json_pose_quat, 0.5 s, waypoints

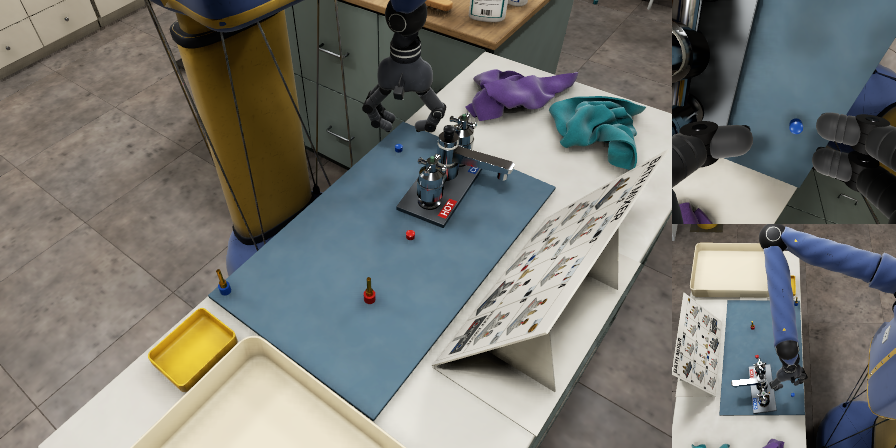R 501 33 102, 0 0 -100, -85 -53 0, 46, tips 0 -35 159, 15 33 160, -15 34 160. Camera 1189 -670 885, -54 39 -74, 64 76 -7
{"arm": {"position": [0.501, 0.033, 0.102], "rotation": [0.002, -0.876, 0.482, 0.000], "gripper": 0.046, "thumb": [0.000, -0.035, 0.159], "index": [0.015, 0.033, 0.160], "middle": [-0.015, 0.034, 0.160]}}

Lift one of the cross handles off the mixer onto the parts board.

{"arm": {"position": [0.564, -0.001, 0.178], "rotation": [0.000, -0.938, 0.348, -0.001], "gripper": 0.047}}
